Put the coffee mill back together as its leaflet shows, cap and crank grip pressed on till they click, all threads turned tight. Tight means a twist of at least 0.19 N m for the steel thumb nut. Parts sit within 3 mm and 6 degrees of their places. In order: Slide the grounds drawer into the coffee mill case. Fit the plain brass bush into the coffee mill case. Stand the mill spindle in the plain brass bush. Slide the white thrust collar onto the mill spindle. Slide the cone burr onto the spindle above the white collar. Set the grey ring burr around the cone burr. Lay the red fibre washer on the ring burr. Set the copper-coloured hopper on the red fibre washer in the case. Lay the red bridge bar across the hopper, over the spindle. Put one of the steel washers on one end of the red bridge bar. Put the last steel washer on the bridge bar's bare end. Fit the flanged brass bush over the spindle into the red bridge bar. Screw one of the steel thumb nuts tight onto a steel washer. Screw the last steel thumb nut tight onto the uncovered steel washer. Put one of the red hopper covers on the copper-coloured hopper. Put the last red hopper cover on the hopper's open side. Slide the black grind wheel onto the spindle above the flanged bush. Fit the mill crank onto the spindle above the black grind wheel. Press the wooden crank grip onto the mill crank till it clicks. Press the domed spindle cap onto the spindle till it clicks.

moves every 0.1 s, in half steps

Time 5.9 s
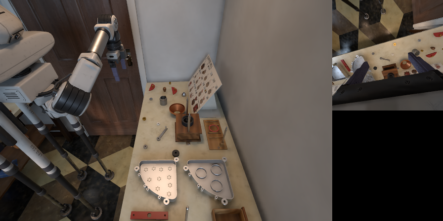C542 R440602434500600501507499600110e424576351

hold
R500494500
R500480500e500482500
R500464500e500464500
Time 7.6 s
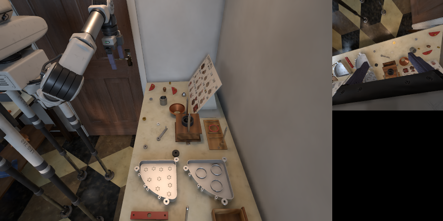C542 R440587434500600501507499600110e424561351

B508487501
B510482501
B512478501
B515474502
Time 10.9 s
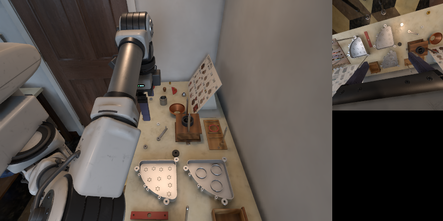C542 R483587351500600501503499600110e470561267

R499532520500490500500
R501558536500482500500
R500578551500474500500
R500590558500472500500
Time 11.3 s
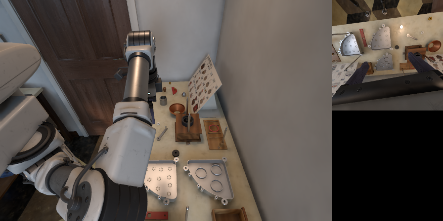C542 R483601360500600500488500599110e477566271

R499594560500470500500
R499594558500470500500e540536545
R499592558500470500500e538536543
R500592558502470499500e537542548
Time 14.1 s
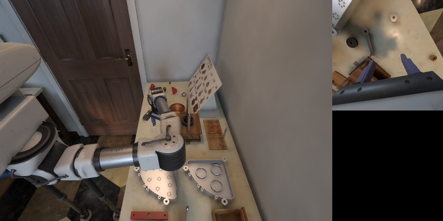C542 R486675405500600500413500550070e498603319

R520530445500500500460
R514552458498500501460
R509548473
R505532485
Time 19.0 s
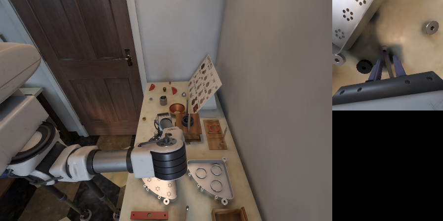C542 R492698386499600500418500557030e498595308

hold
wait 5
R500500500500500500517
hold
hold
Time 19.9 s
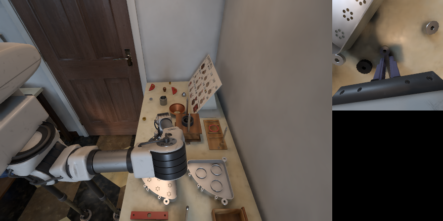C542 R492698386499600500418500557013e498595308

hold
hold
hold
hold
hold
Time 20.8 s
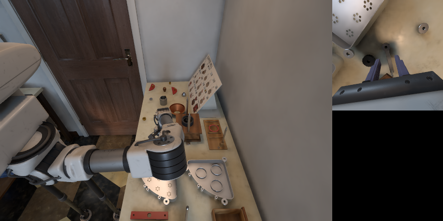C542 R492687386500600500418500557044e497590306

R529420463500512500500
R550438440500520500500
R564454427500524500500
R569464423500526500500
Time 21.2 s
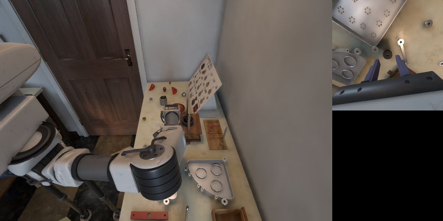C542 R503674373500600500428500569044e492581293

R568470421498526501500e477498427
R570474418498524501500e477514427
R571482417500524500500e476512436
R571488416500526500500
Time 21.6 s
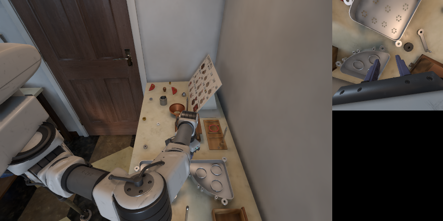C542 R518669355499600500442500581044e487582277

R571492417498526501500
R571498417498526501500
R571502416498526501500
R571504416500526500500
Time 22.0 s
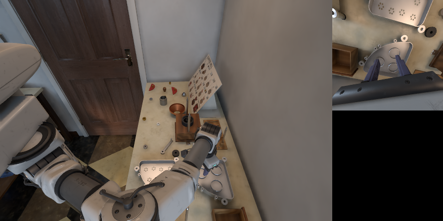C542 R534668336498600499459500591044e483583269

R571506417500526500500
R571508417498526501500
R571510416498524501500
R571512416500524500500
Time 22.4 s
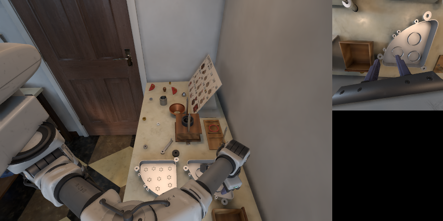C542 R549670318497600500477500597044e482587265

R570516418500526500500
R570518420498526501500
R568520421498524501500
R566520426500520500500
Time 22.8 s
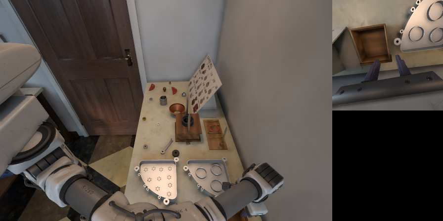C542 R564674300496600500496500600044e484595267

R549516443499516498500
R532512465499510498500
R516506485
R505502496498502501500
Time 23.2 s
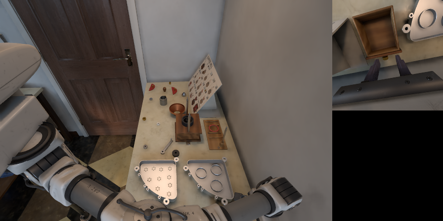C542 R570676293497600501502499600044e486600270

hold
hold
R507514495
R511530489
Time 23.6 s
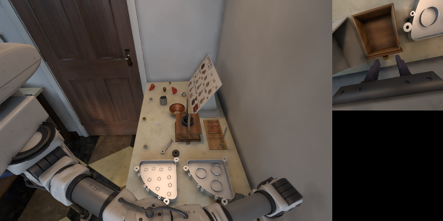C542 R571678292496600500503500600044e487600271

R514546486
R514554486
R508554493501500497500
R502552499
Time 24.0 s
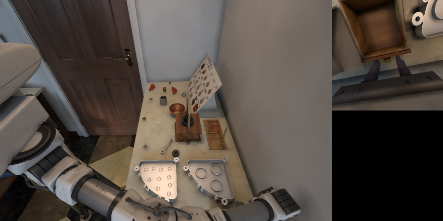C542 R573689290497600500502500600044e489608274

R497544499500500500500
R498534501499500503500
R496524500500500504500
R496516500500500506500
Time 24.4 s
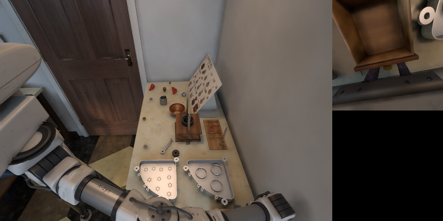C542 R573696290495600500502500600044e490613276

hold
R499504503
R500500500
R500500500500500500460
R500500500500500500460
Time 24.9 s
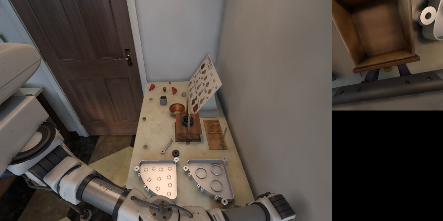C542 R572697290493600500502500600044e490614277

R500500500500500500460
hold
R500498500500500500464
hold
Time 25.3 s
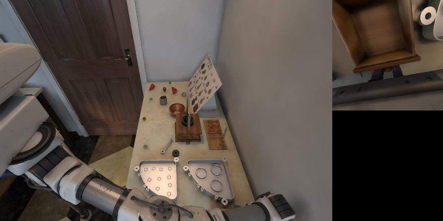C542 R572697290493600500502500600021e490614277

hold
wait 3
R500482500
R498462501
R493434505500502500500
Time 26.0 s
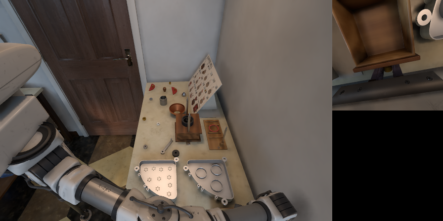C542 R572693290494600500503500600021e490611276

R482414515500506500500
R458422535501524502500e477428462
R433446555499540503500
R422462564499546503500
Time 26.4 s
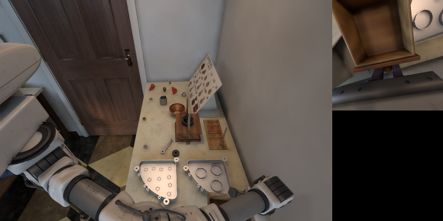C542 R564678297494600501519500598021e485597268

R416468566501546502500
R414472567501548502500
R414476567501548502500
R414482567501550502500
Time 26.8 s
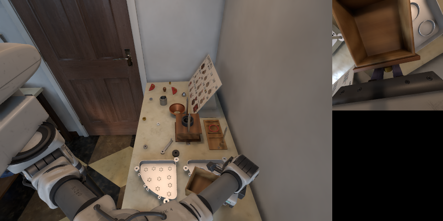C542 R546672312495600503552500585021e478585261

R412486567501554502500
R411490566501556502500e483476489
R411494566501554502500e485496482
R411496566500554500500e491504486
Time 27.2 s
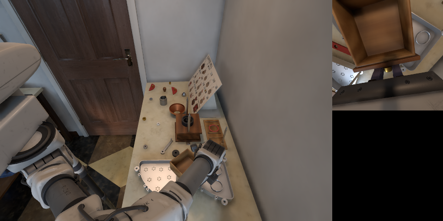C542 R526670326496600505582500558021e474579259

R411496566500554500500e495504491
R413494563500554500500e499502498
R413494563501556502500e505496509
R413496565501556502500e515512511
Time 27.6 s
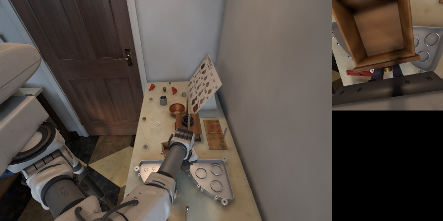C542 R510669338499600506597500526021e474579259

R413496565502554499500e519506521
R414496567502554499500e524492536
R417498570500556500500e535502549
R424500576500558500500e547522561
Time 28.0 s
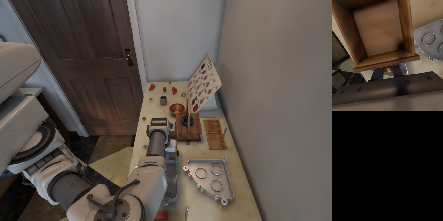C542 R491669353501600506599500485021e480580267

R430504582503558501500e549520580
R437506588503562501500e549508597
R443508592500566500500e548506615
R453510595500566500500
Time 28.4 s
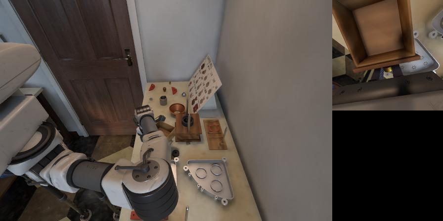C542 R475670374504600505578500438021e491582288

R460514598502566499500
R465516601502566499500
R468516602502564499500
R474522602502562499500
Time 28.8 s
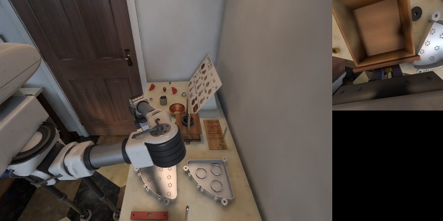C542 R467674396506600503540500408021e496586315

R480530600499560498500
R492546593499556498500
R506556583502550499500
R518556559502536499500
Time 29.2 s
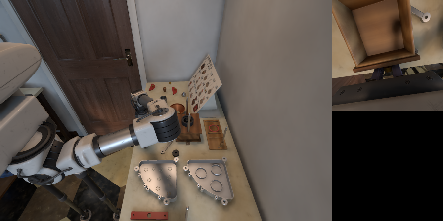C542 R465683416506600499499499400021e495595338

R524550536502520499500
R525540516502510499500
R523528504
R515514499499500498500
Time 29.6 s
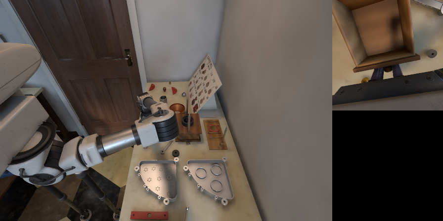C542 R470693421506600499489500401021e494601342

hold
hold
hold
R500498500500500496500
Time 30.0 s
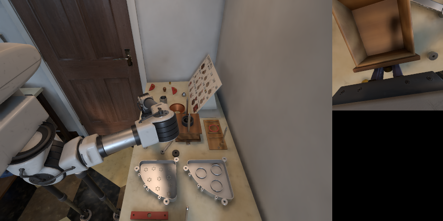C542 R471693421506600499489500401021e494601342

R502498499499500492500
R501498497498502490500
R501498497498502490500
hold
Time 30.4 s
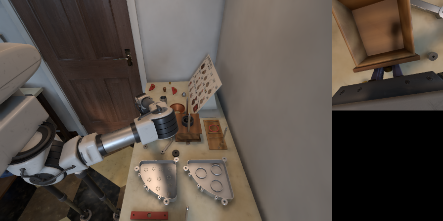C542 R471693420513599498488500401021e493600344

R500498500
R500498500499500498500
hold
hold
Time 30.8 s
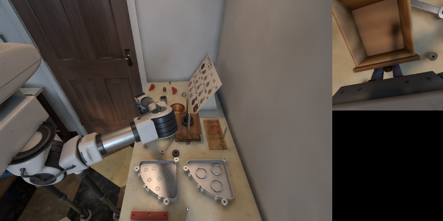C542 R471693420514599498488499401021e493599345

R504500499
R508502499
R510502498
R511500500
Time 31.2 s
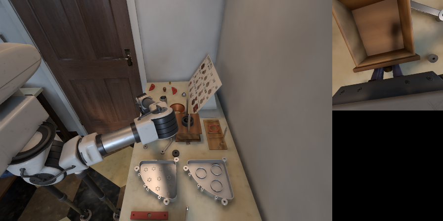C542 R473693420513599498488499401021e493600344

R513500499
R513500499
R511500500
R508498503
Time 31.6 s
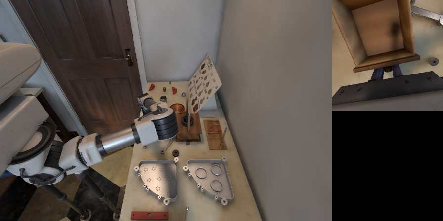C542 R475694420513599498488499401021e494600343

R507498508
R508500505500498500500
R509500501
R509500496500496500500
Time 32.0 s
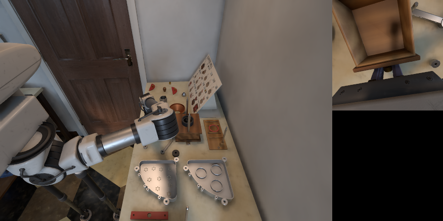C542 R477694421513599498489499401021e494600343

R511498496499494498500
R511498496
R511498494500496500500
R510500492500494500500
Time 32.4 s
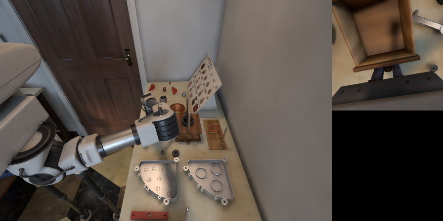C542 R479694420513599498493499400021e494600341

R508500493
R509498495499496498500
R511498494500496500500
R510500492500496500500
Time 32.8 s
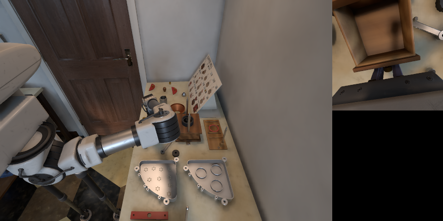C542 R481694418513599499496499400021e495599340

R508500493500496500500
hold
hold
R511498500
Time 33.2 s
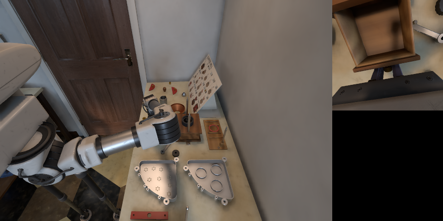C542 R482694418513599499498499400021e495599338

R523500500
R540500500
R553500499
R557500498
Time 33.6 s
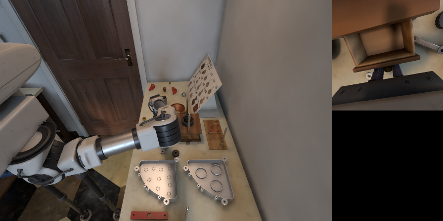C542 R491694417513599499497499400021e496600336

R555500498
R553498499
R549498501
R537498501
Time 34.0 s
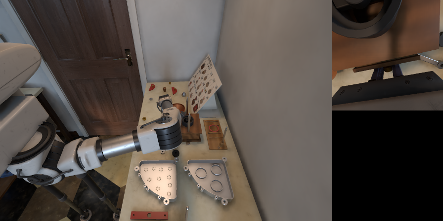C542 R502694417513599499497499400021e496601335

R523500500
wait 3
R500500500500500500515
hold
hold
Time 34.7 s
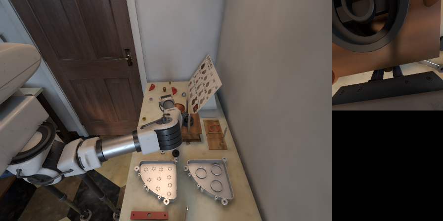C542 R504694417513599499497499400021e496602334

hold
hold
hold
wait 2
R494488500
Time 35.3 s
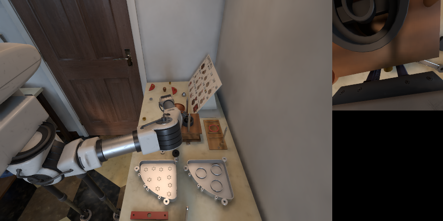C542 R504694417513599499497499400036e496602334

R485472501
R485444499
R487422501
R492412501
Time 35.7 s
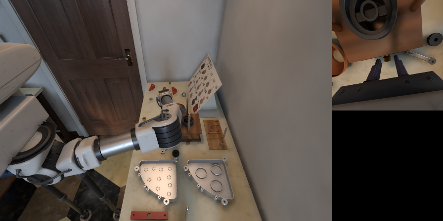C542 R501683417513599499497500400036e496595333

R496414500
R497434499
R500458500
R500480500
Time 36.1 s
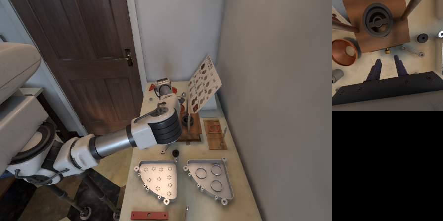C542 R501668417513599499497499400036e495587331

hold
hold
hold
B500501500
B500504500
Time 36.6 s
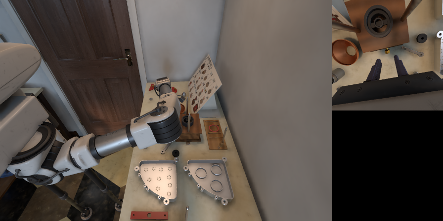C542 R501667417513599499497499400036e495587331

B500509500
B500514500
B499519500
B499523500
